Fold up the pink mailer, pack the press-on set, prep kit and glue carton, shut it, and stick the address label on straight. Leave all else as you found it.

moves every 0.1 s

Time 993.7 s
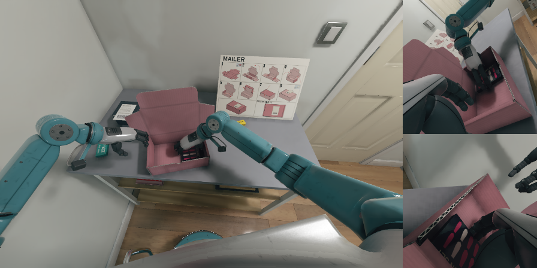C552 R488642338496598521402500479079t516501624i521595625m504595625e567597290 L439615322503599512415509448060t515491624i521416625m504416625e390588243

Rt500496500i500504500m500503500
Ri500502500m500502500
Rt500497500i500501500
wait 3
R500498500
R500486500
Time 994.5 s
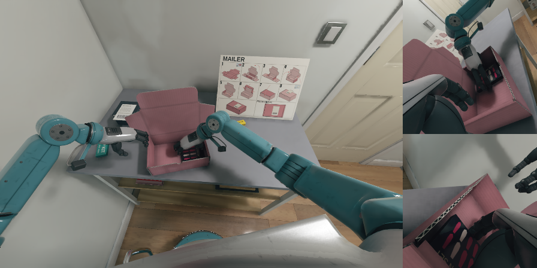C552 R488641338496598521402500479087t516496624i521598625m503598625e567597290 L439615322503599512415509448060t515491624i521416625m504416625e390588243

R500471500
R500459500
R501455499500501500500m501500500e501492509
R505460494501506500500
R510469487503510501500
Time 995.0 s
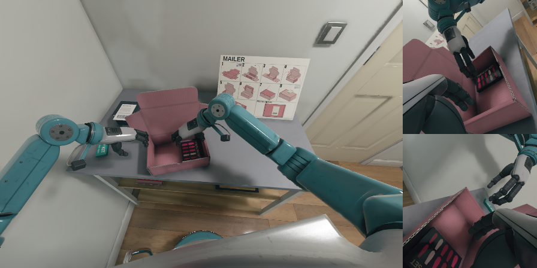C552 R489621336496597523401500485087t515496624i521598625m504598625e569594294 L440615322503599512415509448060t515491624i521416625m504416625e390588243

R514481482505513500500
R515490481506515500500 L502500497
R515495480506516500500 L512500481
R516496480506516500500 L524500463
R516496479506516499500 L531500453
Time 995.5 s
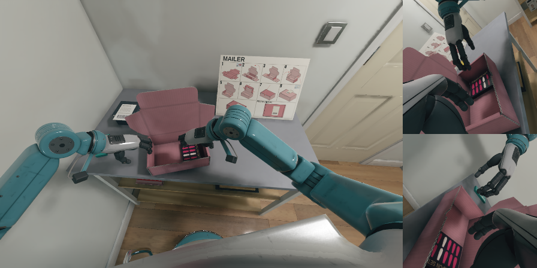C552 R498616326504594533401500513087t515496624i521598625m504598625e578599285 L446615312502599512415509447060t515491624i521416625m504416625e389589239

R514496481506515499500 L530500456
R509498489504510499500 L519500473
R503500496 L507500490
hold
hold
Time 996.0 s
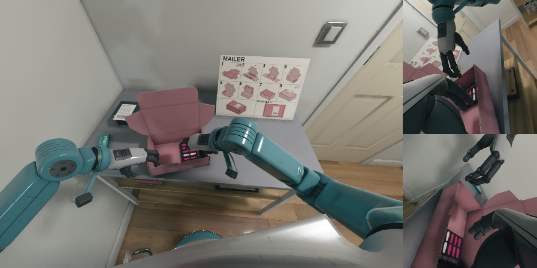C552 R501615322509593537403500524087t516496624i521598625m504598625e580602280 L453615302503599512415509447060t515491624i521416625m504416625e388591233

hold
hold
B500500501
B503501508
B509503521
B516505535
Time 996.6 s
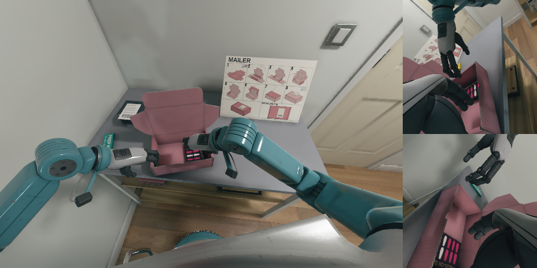C551 R501615322509592537403500524087t516496624i521598625m504598625e580602280 L453615303502599512415509447060t515491624i521416625m504416625e388591233

B522507548
B526509558
B529510566
B531511570
B531511571
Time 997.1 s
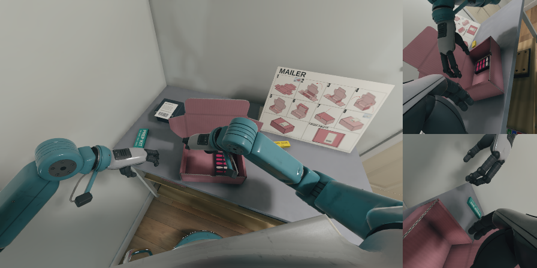C552 R501615322509593537403500524087t516496624i521598625m504598625e583602276 L453615303503599512415509447060t515491624i521416625m504416625e390591234

B530511569
B528509563
B524508554
B518506542
B512504529
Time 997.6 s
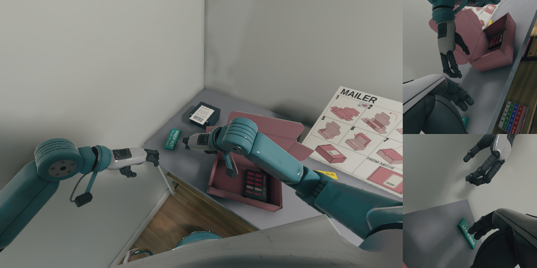C552 R501615322509593537403500524087t516496624i521598625m504598625e581602278 L453615302503599512415509448060t515491624i521416625m504416625e389591233

B506502515
hold
hold
hold
hold
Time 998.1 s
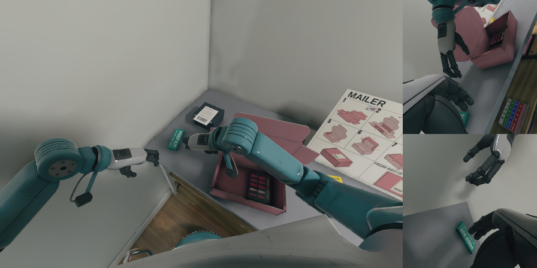C552 R501615322509593537403500524087t516496624i521598625m504598625e580602280 L453615303503599512415509447060t515491624i521416625m504416625e388591233

R497500503t500501500i500499500
R485502517t500506500i500495500m500494500
R470503532i500495500m500490500
R462504540t499505500i500495500m500495500
R461504541t499505500i500495500m500496500
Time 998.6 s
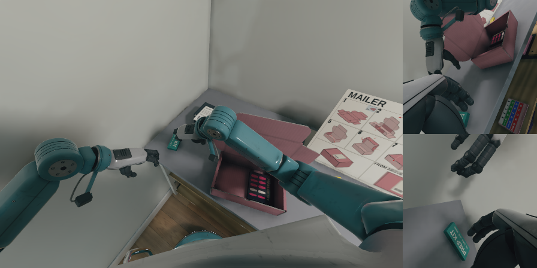C552 R489617335510593536403501524074t515502624i521592625m504590625e570600286 L453615303503599512415509447060t515491624i521416625m504416625e389591233

R462503540t500502500i500499500m500499500e465483526
R462505540t500506500i500497500m500497499e468478527
R465512538t500501500i500499500m499500500
R470520532t500505500i500496500m500498500
R482532519t500499500i500499500m500500501
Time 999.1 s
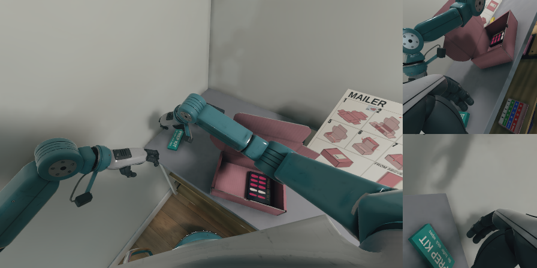C552 R471623354510593536403501524065t515507624i521588625m504588625e552591297 L453615303503599512415509447060t515491624i521416625m504416625e389591233

R493538508t500499500
R499527501
R500510500
Rm500500499
hold
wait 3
